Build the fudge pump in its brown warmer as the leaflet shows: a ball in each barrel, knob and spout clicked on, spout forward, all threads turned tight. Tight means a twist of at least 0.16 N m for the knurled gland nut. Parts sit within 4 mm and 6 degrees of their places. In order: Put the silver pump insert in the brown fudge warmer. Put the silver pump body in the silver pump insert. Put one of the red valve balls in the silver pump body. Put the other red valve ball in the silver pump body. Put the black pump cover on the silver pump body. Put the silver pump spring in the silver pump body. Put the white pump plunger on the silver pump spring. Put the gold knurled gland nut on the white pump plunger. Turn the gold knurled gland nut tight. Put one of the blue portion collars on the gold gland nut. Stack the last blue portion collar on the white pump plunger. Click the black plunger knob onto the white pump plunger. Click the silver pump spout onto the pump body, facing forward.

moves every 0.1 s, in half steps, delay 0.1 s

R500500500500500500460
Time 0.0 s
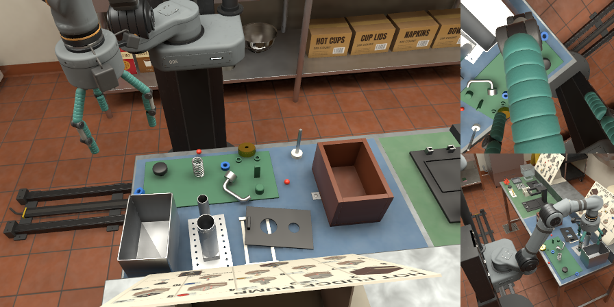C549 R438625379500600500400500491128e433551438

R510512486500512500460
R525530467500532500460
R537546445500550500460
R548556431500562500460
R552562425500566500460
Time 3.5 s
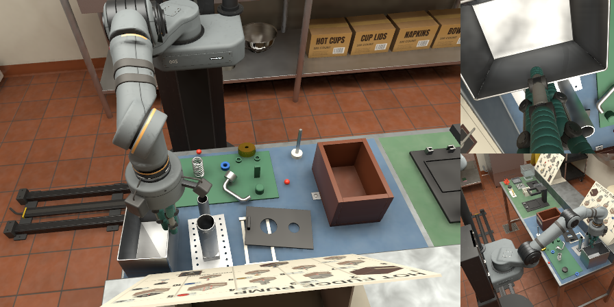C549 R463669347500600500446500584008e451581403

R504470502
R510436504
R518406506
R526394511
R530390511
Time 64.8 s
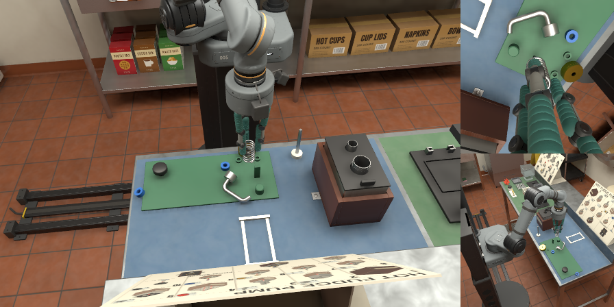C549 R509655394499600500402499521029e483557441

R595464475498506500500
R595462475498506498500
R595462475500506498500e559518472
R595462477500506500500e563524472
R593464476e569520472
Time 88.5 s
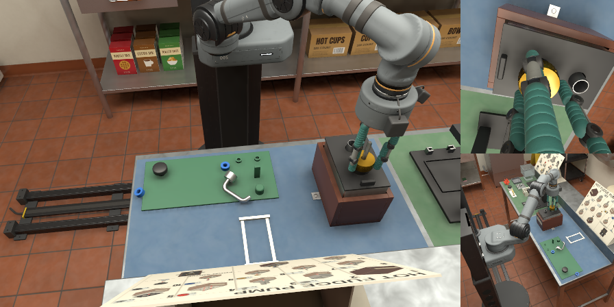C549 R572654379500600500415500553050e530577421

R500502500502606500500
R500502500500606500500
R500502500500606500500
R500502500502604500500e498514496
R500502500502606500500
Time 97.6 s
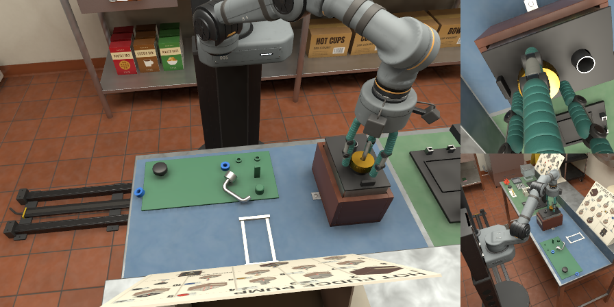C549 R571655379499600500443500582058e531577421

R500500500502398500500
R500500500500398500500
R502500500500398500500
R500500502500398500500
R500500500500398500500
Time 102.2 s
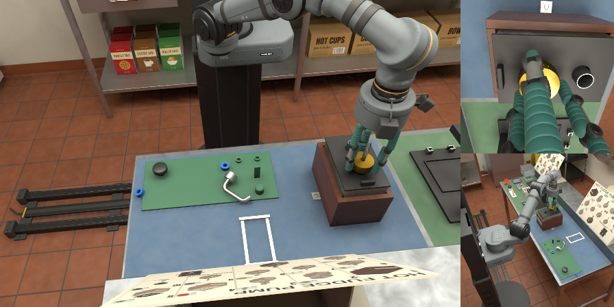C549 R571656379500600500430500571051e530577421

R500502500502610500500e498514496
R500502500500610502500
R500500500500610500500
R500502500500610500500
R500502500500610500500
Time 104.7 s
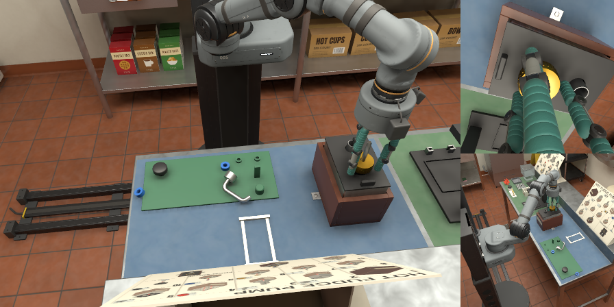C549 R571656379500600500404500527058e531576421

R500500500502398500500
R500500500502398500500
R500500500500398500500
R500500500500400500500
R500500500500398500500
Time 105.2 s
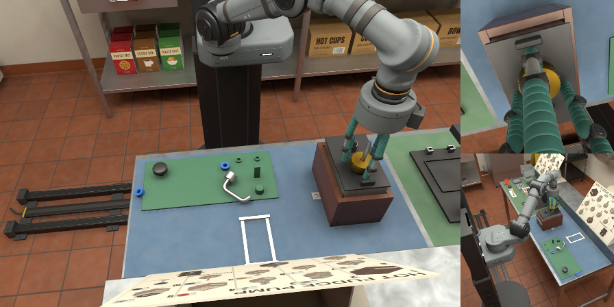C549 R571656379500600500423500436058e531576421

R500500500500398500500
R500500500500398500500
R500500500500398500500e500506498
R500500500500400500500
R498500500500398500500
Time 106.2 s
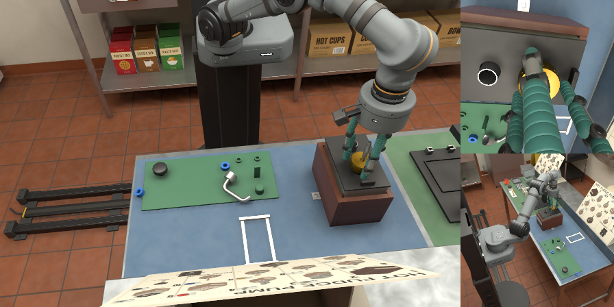C549 R571656379500600500587500451058e531574421

R500500500500404500500
R500500500500440500500
R500500500500480500500
R500500500500498500494
R500500500500500500500
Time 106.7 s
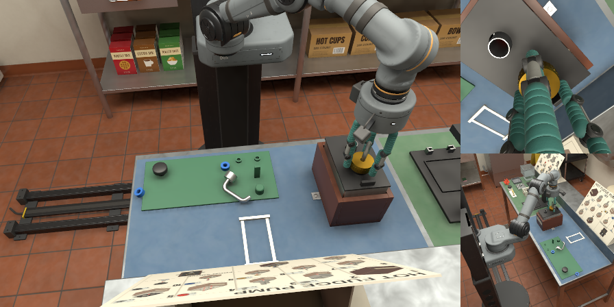C549 R571656379500600500600500504051e532573421

hold
R500500500500508500500
R500500500500546500500
R500500500500586500500e498508498
R500500500500604502500
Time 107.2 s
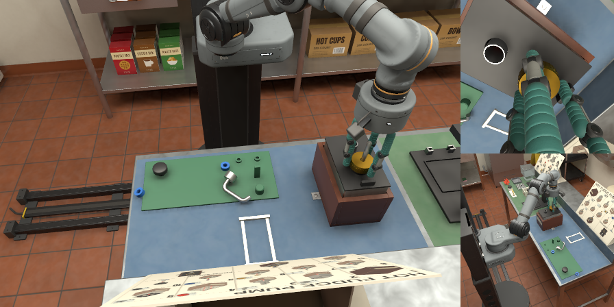C549 R571656379500600500598500481051e531573421

R500500500500608502500
R500500500500610502500
R500500500500608500500
R500500500500608500500
R500500500502610502500e500508498
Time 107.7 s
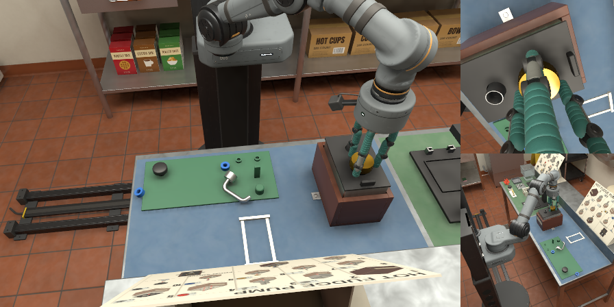C549 R571656379500600500535500406051e531574421

R500500500502610500500
R500500500502608500500
R500500502502608500500
R500500502502608500500
R500500502502610500500e498510498
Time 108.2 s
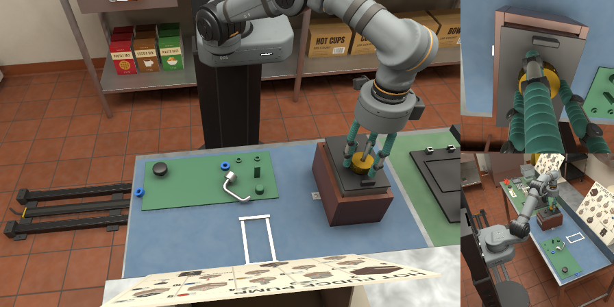C549 R572656379500600500438500422051e531575421

R500500500502610500500
R500500500502610500500
R500500500502608500500
R500500502502608500500
R500500502502606500500
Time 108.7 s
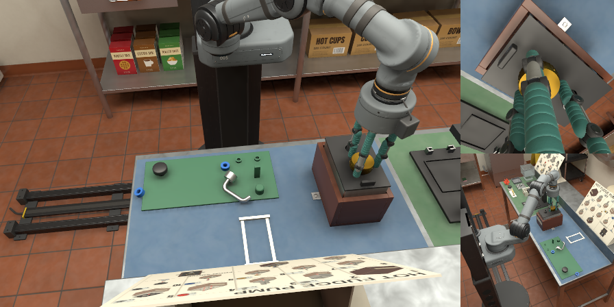C549 R572656379500600500401500514051e531576421

R500500502502608500500e496510498
R500500500502610500500
R498502500502622500505
R502502500500608500492
R502500500498570500500
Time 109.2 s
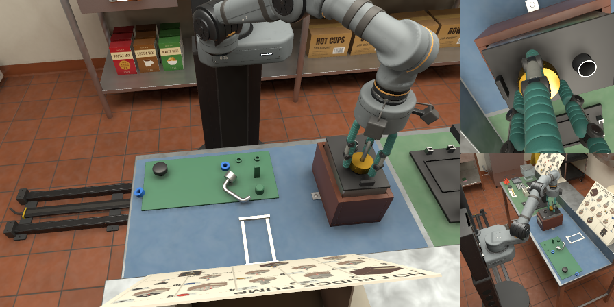C549 R571656379499600500456499590052e531578420

R500500500500530498500
hold
R502502500500510500504
hold
hold
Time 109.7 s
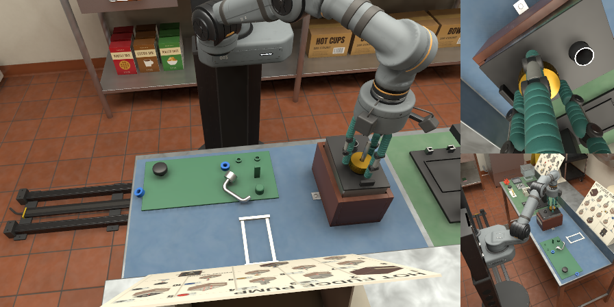C549 R571656379500600500476500597051e530578421

R502500500500504500513
hold
hold
hold
hold
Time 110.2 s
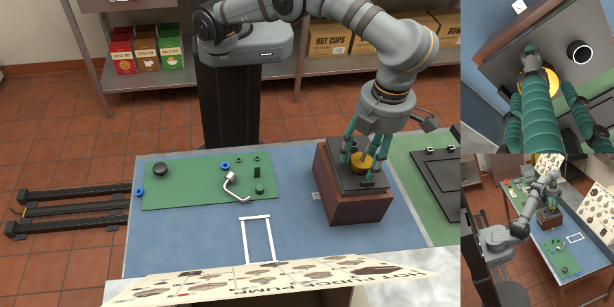C549 R572656379500600500477500597064e530578421

hold
R498470500500498500478
R490438502500496500500
R468422511500486500500
R445430523500476500500
R423464530500466500500
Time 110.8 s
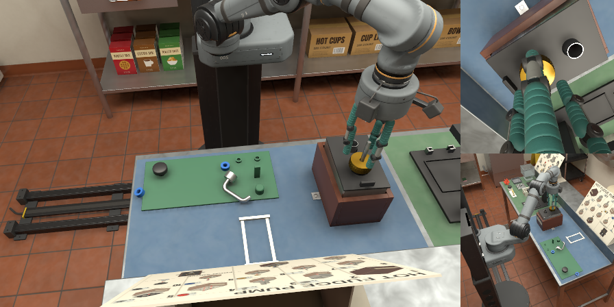C549 R569646380500600500473500596047e528572423

R409502534502460500500
R407530536502460500500e419480532
R411544534502460500500
R411550536502460500500
R411550536500460500500
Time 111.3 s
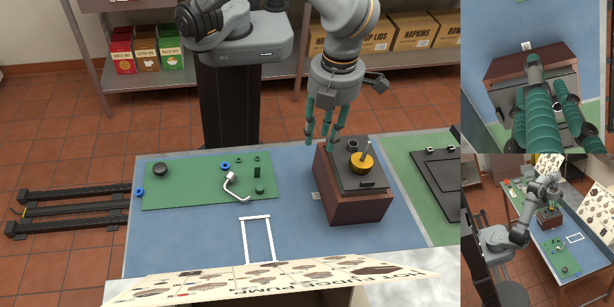C549 R545647388500600500441500581042e507563432

R411548534500462500500
R411548534502462500500
R411550536502460500500
R413550534500460500500
R411550534500462500500
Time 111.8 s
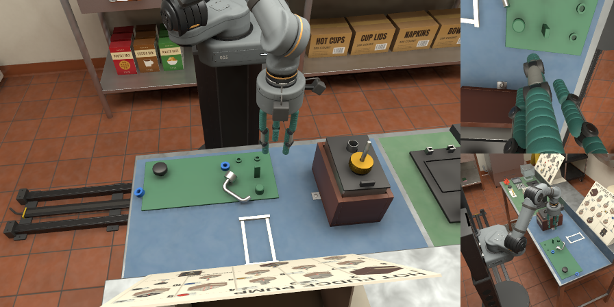C549 R521661397500600500415500553042e491560440

R409550536500462500500
R411548534502460500500
R415546532502462502500
R433538526500470502500
R453528519500478500500
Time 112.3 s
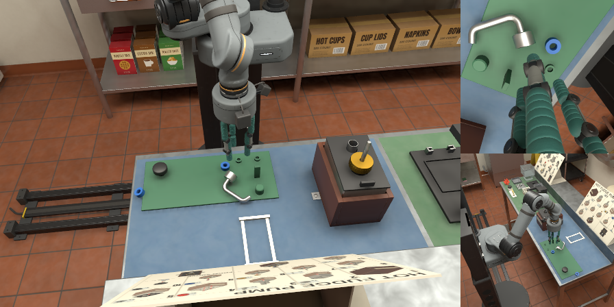C549 R497674406500600500402500518042e478560445

R476512509
hold
R500500500
hold
R500504500
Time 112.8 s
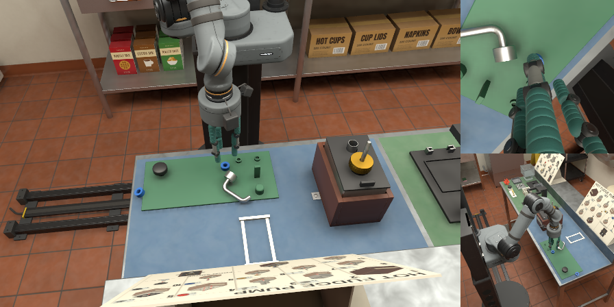C549 R490678408501600500400501508042e475560445

R500522500
R500542500
R500554500
R500552500
R500538502
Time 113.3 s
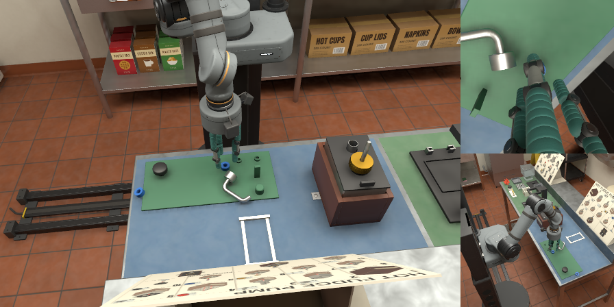C549 R490686408500600501400500509042e477565441

R500522502
R500512500
R500510500
hold
hold
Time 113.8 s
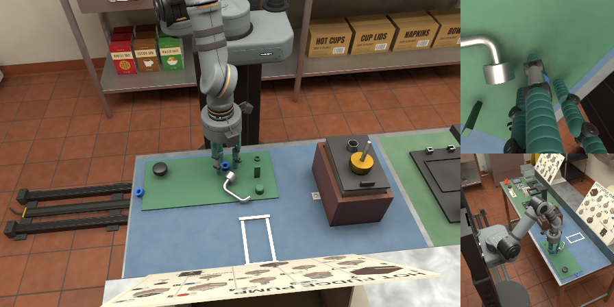C549 R490692408500600500400500509042e478569438

hold
R500500500500498502476
hold
R500500500500500500500
R500500500
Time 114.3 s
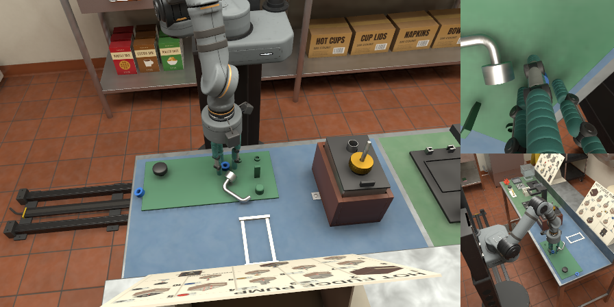C549 R490693409500600500400500508036e478569438

hold
hold
hold
hold
R500500500500500500490
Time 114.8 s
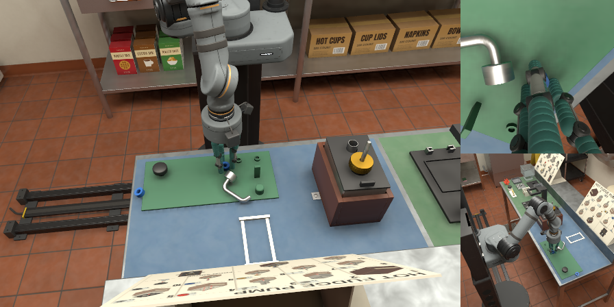C549 R490693409500600500400500508025e478569438

hold
hold
hold
hold
R504468498e495488524
R510434496
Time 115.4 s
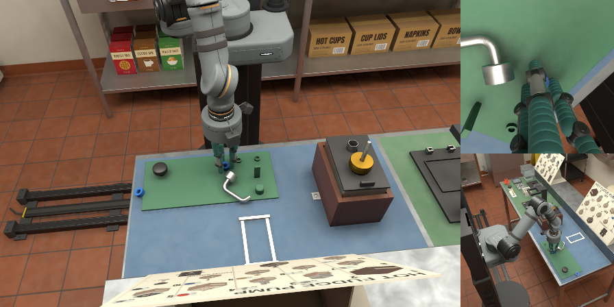C549 R490692409500600500400500508025e478569438

R528416491500504500500
R551414479500506500500
R571424470502506502500
R585432468502506500500
R589436466500508500500
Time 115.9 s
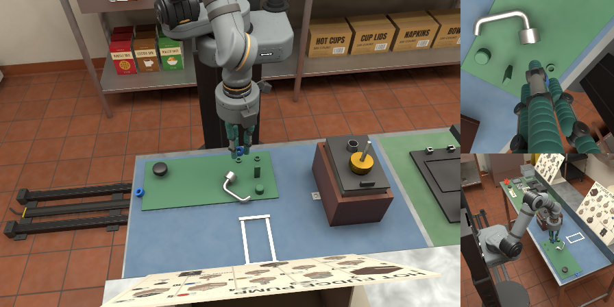C549 R503671404500600500401500512025e480560445

R589438466500508500500
R591438466500508500500
R591438464500508500500
R589440464500508500500
R591440466500508500500
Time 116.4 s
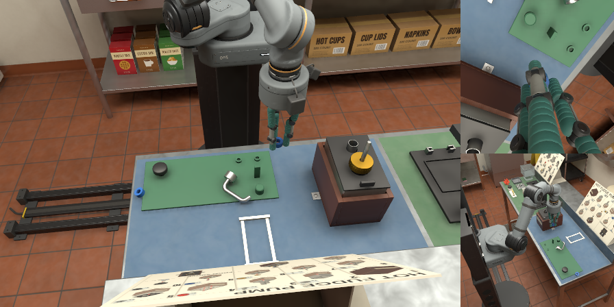C549 R527653395500600500402500520025e492558440

R591440466498508500500
R589440466498508500500
R589440464500508500500
R591442464500508500500
R595454465498508502500
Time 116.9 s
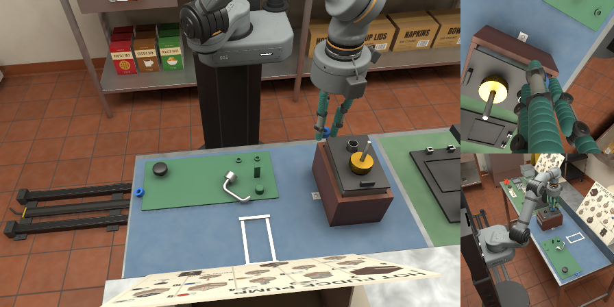C549 R551637386500600501404500528025e510561431

R597470465498508502500
R583488470498506500500
R559502478498506500500
R528502487
R508500494
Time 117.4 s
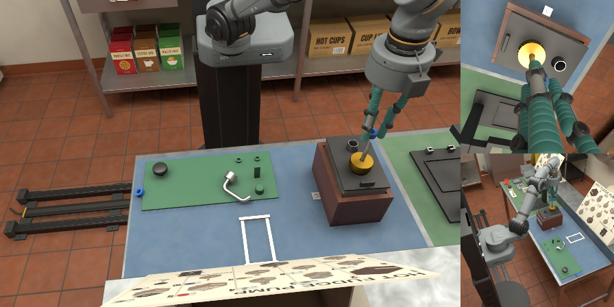C549 R571632379499600500406499534025e532569423

hold
hold
R500508500
R498514500
R498516500
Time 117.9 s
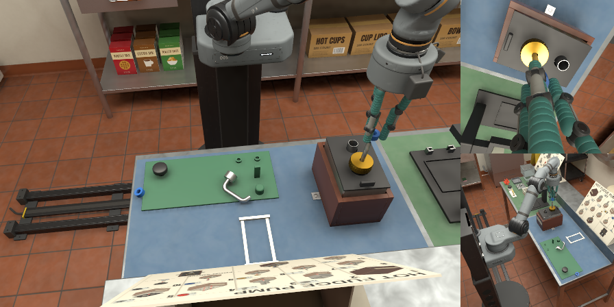C549 R572633379500600500406500534025e533569423

R500516500e494512496
R500520500
R500522500
R500516500
hold
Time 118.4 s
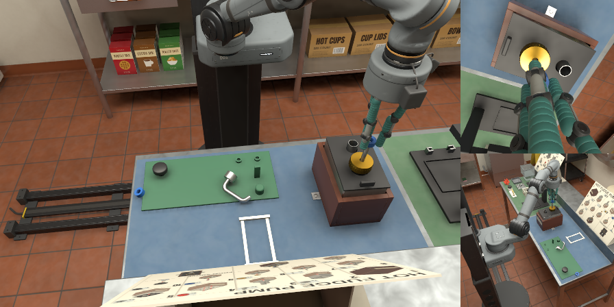C549 R571638379500600500406500534025e532572422

hold
hold
R500520500
R500542500
R500552500
R500550500
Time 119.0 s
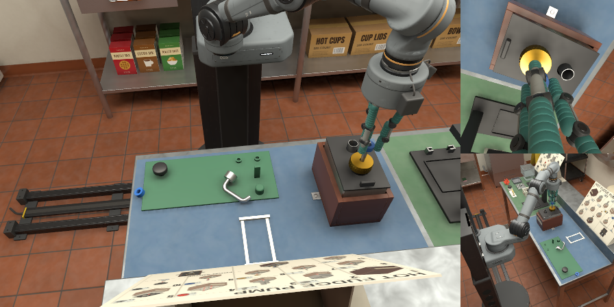C549 R571643379499600500406499534024e531574422

R500538500
R500526500
R500512500
hold
hold
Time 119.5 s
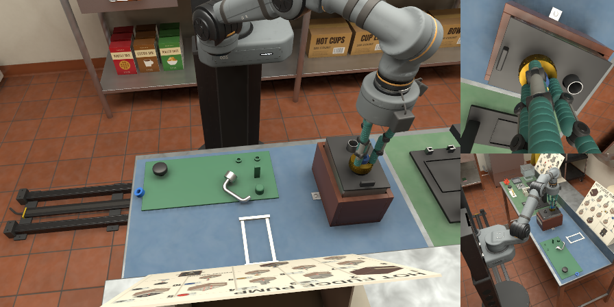C549 R571651379500600500406500534024e530577421

R500502500500500500513
hold
hold
hold
R500500500
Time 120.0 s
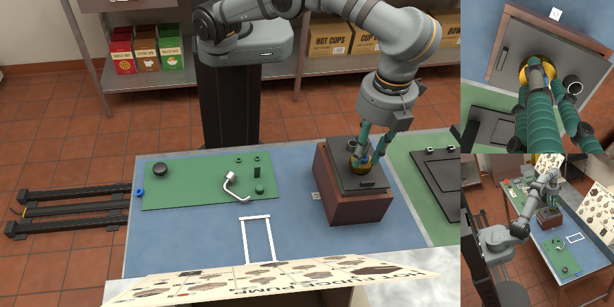C549 R571652379500600500406500534037e530577421

hold
hold
hold
R500470500500500500504
R498436500
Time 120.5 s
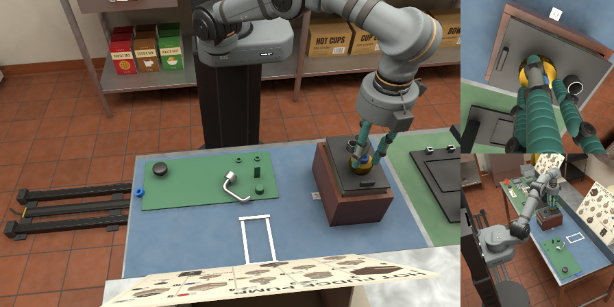C549 R571651379500600500406500534038e530577421

R488412500
R472408501
R440436504502502502500
R410472508502504502500
R394506507500506500500
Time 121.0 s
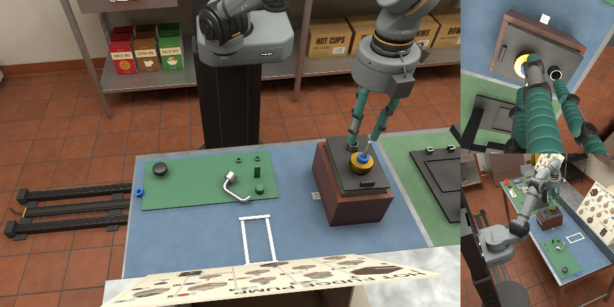C549 R562632380500600500406500534042e526567424

R394524507500506500500e411482522
R398534509502504500500
R402538507502504500500
R400538507502504500500
R398538507500504500500
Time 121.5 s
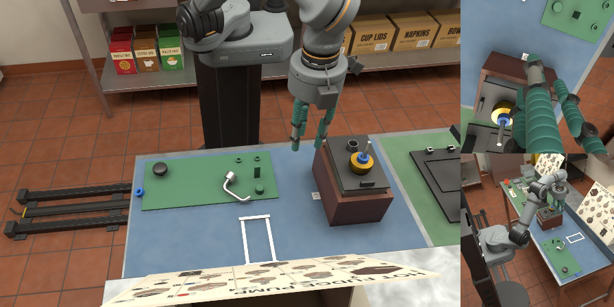C549 R534639381500600500408500539042e503561430

R398538507500506500500
R402538507
R400538507502504500500
R400538507502504500500
R400538507500506500500
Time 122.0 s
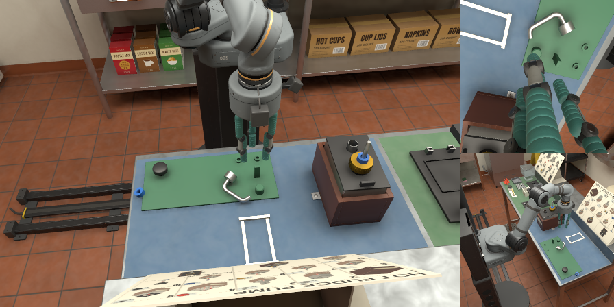C549 R506650382500600500409500542042e485559434

R400538507e444510511
R400538507500504502500
R400538507500504502500
R398540507500506500500
R400538507
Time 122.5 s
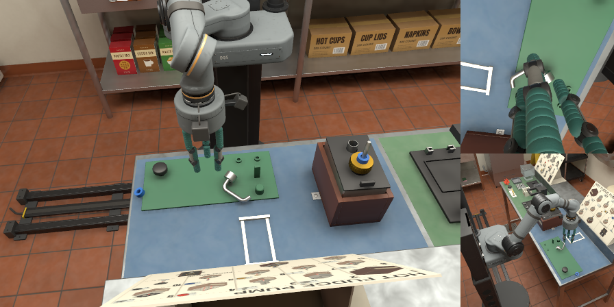C549 R479661384500600500411500546042e470561436

R400538507500504500500
R400538507500504502500
R400540507500504502500
R400540507498504500500
R400538507498506500500e442528502
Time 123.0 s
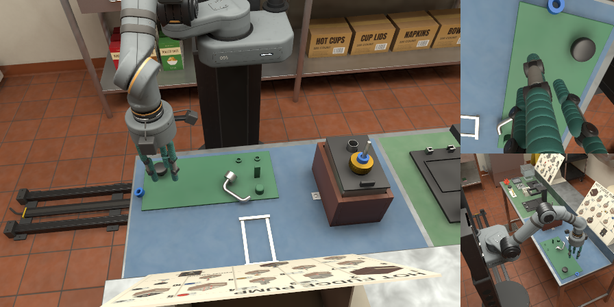C549 R452672386500600501413500549042e456566435

R406534508e446530501
R426528506500504502500e458528497
R448520503
R472510501
hold
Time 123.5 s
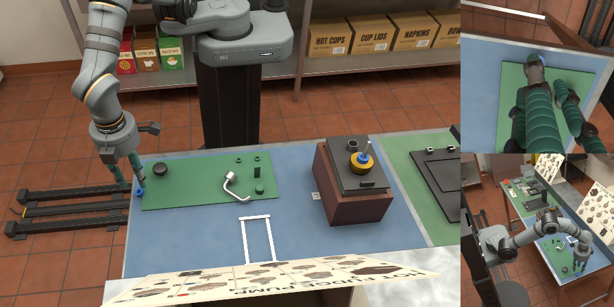C549 R431679387500600501415500552042e443573435

hold
hold
R500504498498494496500
R498508498498486490500
R496512500498480486500
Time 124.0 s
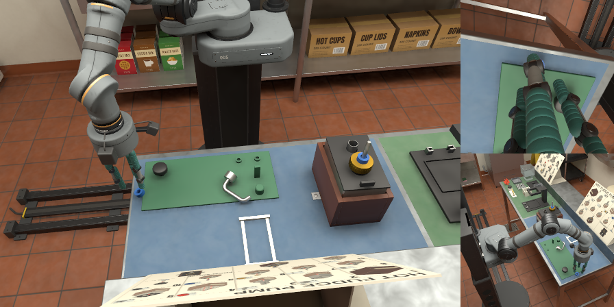C549 R431680387502600500413502550042e442574435

R498514500496474484500
R498514500496472484500
R498514502496474484500
R498514500496474482500
R496514500496472482500
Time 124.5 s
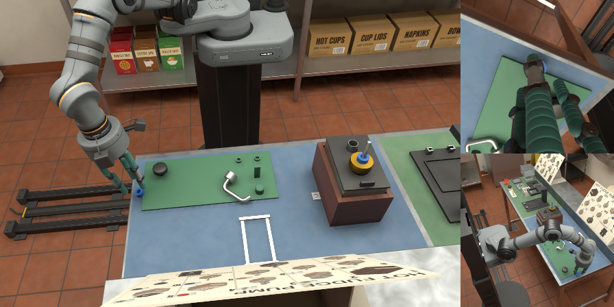C549 R430684387517599500405516527042e435578434

R498516500496472482500
R500516500496474484500
R502520502496480488500
R504526502498486492500
R504524500
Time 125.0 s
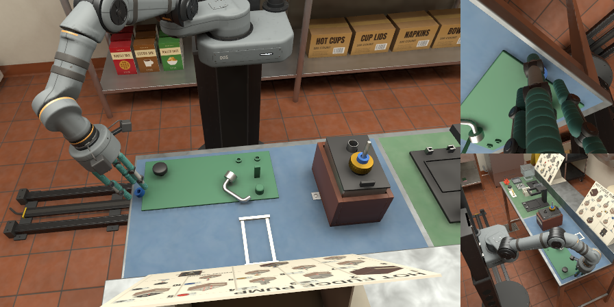C549 R430688387531595503405531505042e429587431

R506520498
R504514502
R502508502
R500504500
hold
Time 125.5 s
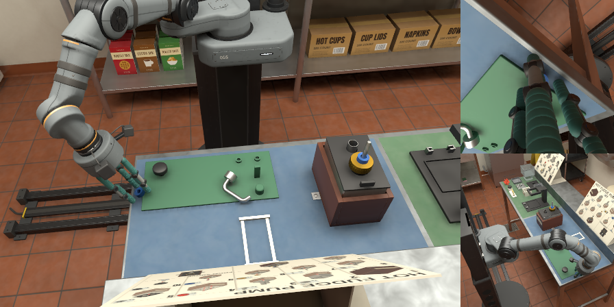C549 R431692387531595503405531504042e428590429

hold
R502502500500500500476
hold
hold
hold
R500500500
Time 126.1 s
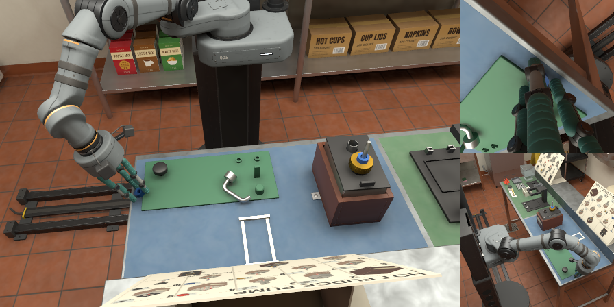C549 R431693387531595503405531504028e428590430

hold
hold
R500500500500500500491
hold
hold
